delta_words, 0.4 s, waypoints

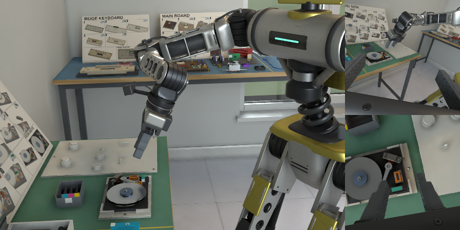R -98 431 916, -43 90 -2, -4 1 100, 43. L 310 253 617, -73 9 68, 68 3 73, 110. Base. Camera 1327, -1 35 94, 100 3 0

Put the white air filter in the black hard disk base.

R left 24 up 39 away 61 tipaway 0 open 66 L right 0 B500500500
